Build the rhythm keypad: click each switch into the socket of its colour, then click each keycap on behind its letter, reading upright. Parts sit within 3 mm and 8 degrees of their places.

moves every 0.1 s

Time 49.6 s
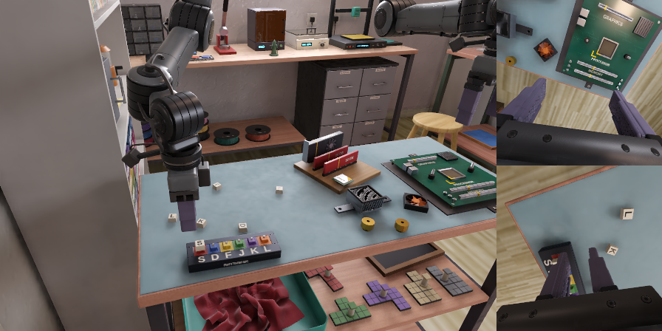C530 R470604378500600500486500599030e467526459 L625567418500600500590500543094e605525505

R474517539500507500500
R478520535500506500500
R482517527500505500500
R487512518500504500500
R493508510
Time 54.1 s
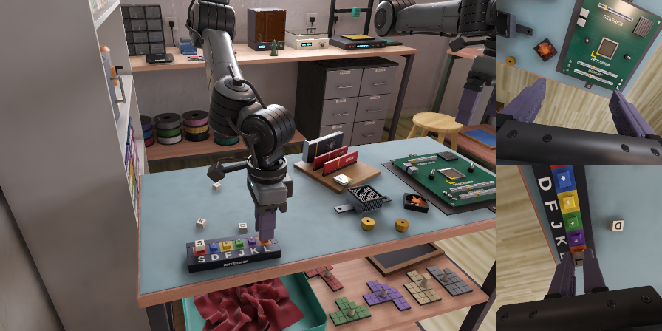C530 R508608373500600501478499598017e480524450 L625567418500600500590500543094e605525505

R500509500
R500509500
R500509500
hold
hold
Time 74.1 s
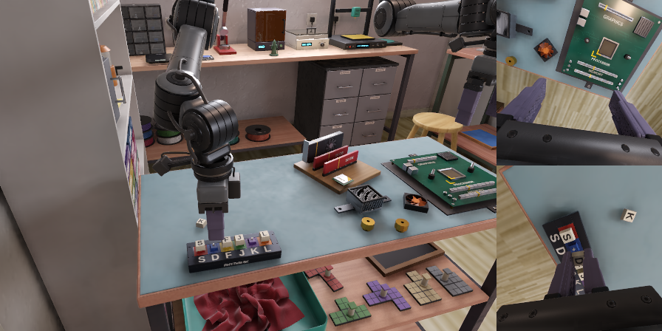C530 R485606369500600500490500600017e471523450 L625567418500600500590500543094e605525505

R495506493500484500500
R498503496500492500500
hold
hold
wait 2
R500503501
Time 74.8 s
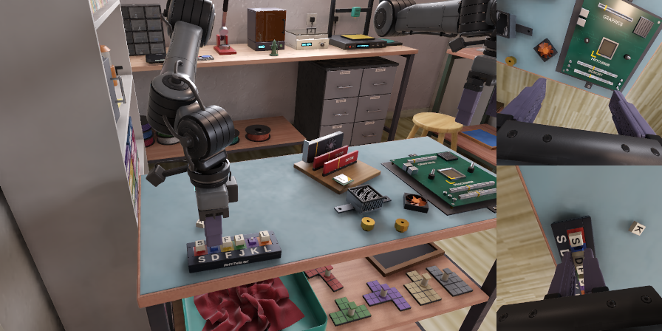C530 R484607368500600500479500598017e469520446 L625567418500600500590500543094e605525505

R500507501
R500509500
R500509500
R500509500
R500509501
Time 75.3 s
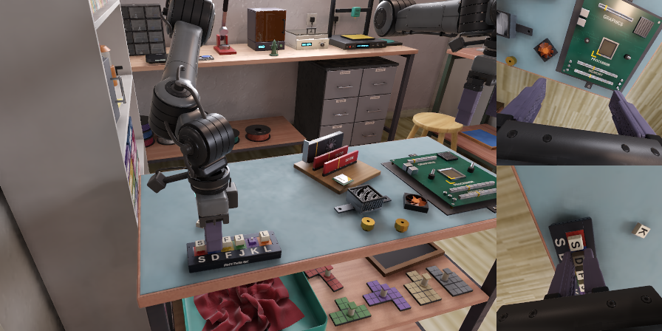C530 R484610368500600500479500598017e469519444 L625567418500600500590500543094e605525505

R500507501
R500504501
R500503501
hold
hold
R500503501500500500513
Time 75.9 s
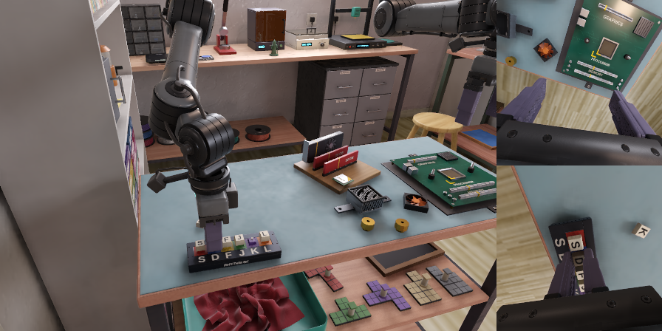C530 R484610368500600500479500598017e469520444 L625567418500600500590500543094e605525505

hold
hold
hold
hold
hold
R500495500500502500500
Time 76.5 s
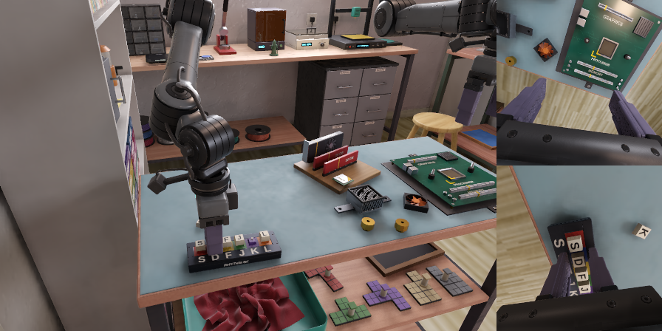C530 R484611368500600500479500598030e469520444 L625567418500600500590500543094e605525505

R500486502500504500500
R497481510500509500500
R492483521500516500500
R487494531500521500500
R485509535500522500500
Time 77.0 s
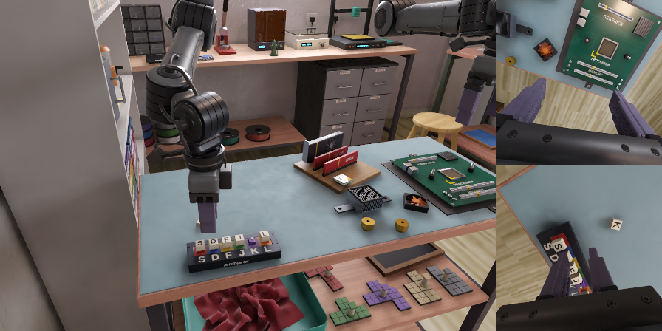C530 R480604376500600500502500600030e469525457 L625567418500600500590500543094e605525505

R486518534500521500500
R488520529500520500500
R491518522500516500500
R494513515500511500500
R497507508500506500500
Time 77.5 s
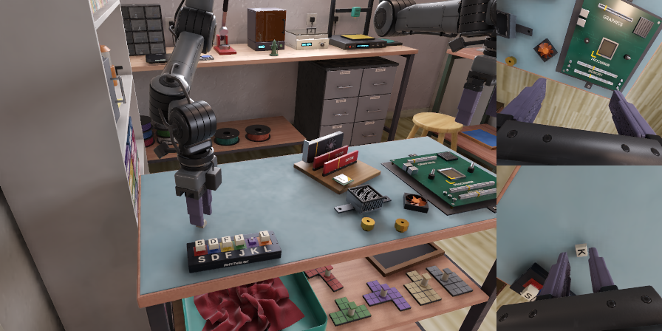C530 R475613391500600500534500594030e467529471 L625567418500600500590500543094e605525505

R498503503
R500501501
hold
hold
R500507500
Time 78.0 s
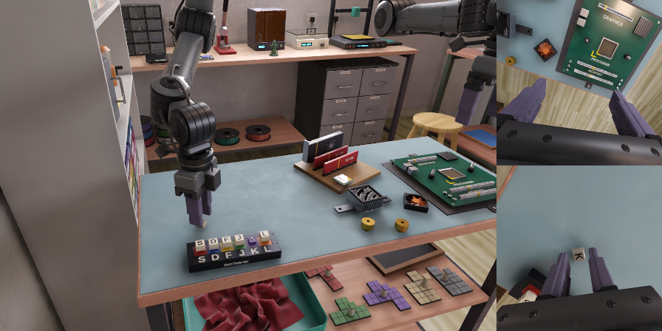C530 R474614392500600500536500593030e467529472 L625567418500600500590500543094e605525505

R500513499
R500510499
hold
hold
hold
R500500500500501500470
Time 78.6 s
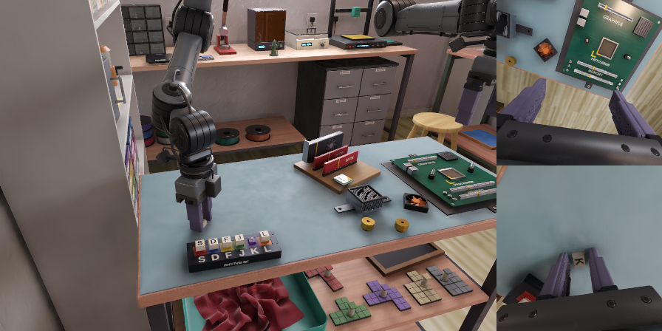C530 R474617391500600500536500593030e466528471 L625567418500600500590500543094e605525505

hold
hold
hold
hold
hold
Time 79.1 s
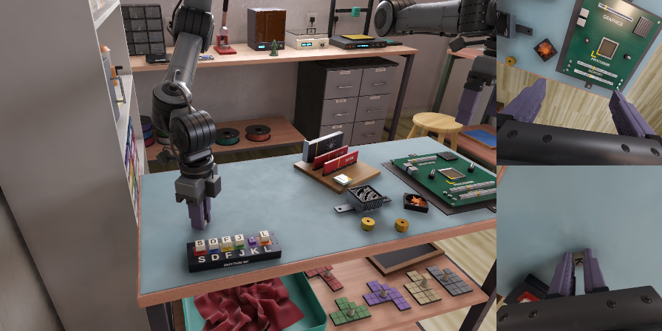C530 R474617391500600500537500593017e466528471 L625567418500600500590500543094e605525505

hold
hold
R503495498500498500500
R509485494500495500500
R519477486500489500500
R530474478501481500500
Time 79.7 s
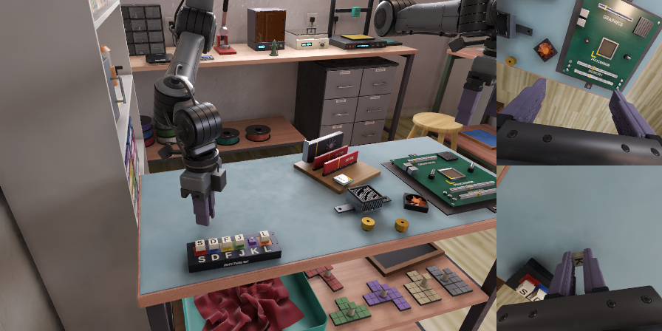C530 R479612389500600500528500596017e468529469 L625567418500600500590500543094e605525505

R538476472501476500500
R542483470500475500500
R539494473500477500500
R531504478500482500500
R519508485500488500500
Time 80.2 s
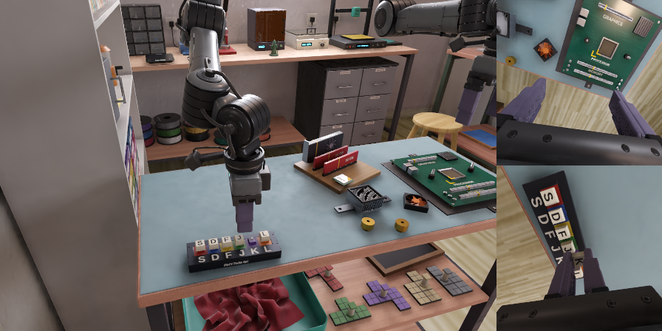C530 R498605375500600500488500599017e475524450 L625567418500600500590500543094e605525505

R509506493500493500500
R504503498
hold
hold
hold
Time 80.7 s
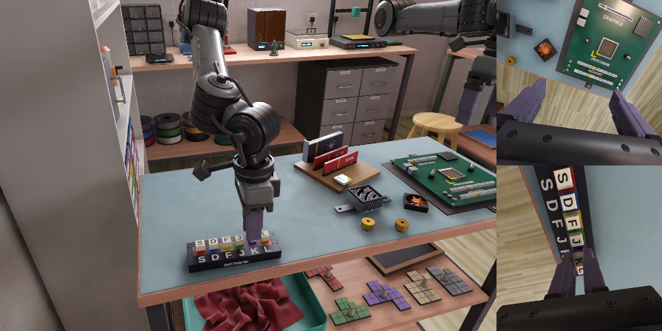C530 R502607372500600500479500598017e475522447 L625567418500600500590500543094e605525505

R499504501
R499507501
R499509500
R500509500
R500509500
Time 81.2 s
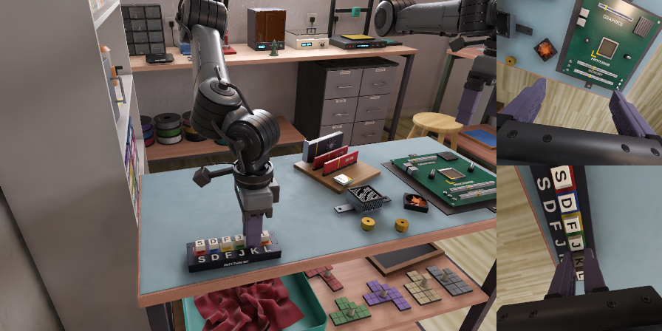C530 R502610372500600501479499598017e475522446 L625567418500600500590500543094e605525505

R500510501
R499506500499500500500
R499503501
hold
hold
R500503500500500500510
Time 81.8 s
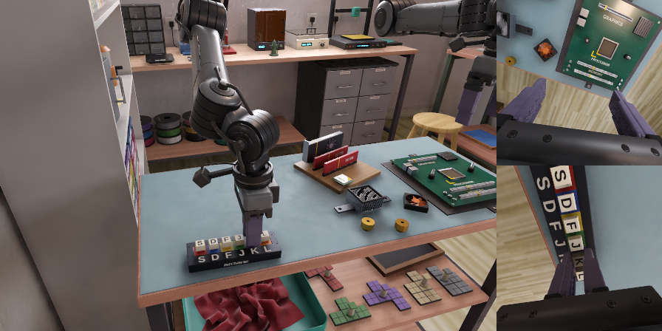C530 R502610372500600500479500598017e475522446 L625567418500600500590500543094e605525505

R500503500500500500506
hold
hold
R500498500
R500490500
